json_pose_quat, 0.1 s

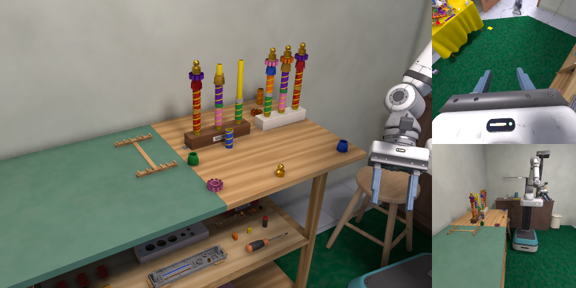R 591 167 1039, 46 54 -71, 76 -65 0, 57. Base. Camera 1183 617 1547, -34 -80 -50, -92 38 1
{"arm": {"position": [0.591, 0.167, 1.039], "rotation": [0.160, -0.838, -0.388, -0.348], "gripper": 0.057}, "base": [0.000, 0.000, 0.000]}

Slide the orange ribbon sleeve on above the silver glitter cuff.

{"base": [-0.030, 0.000, -0.010]}
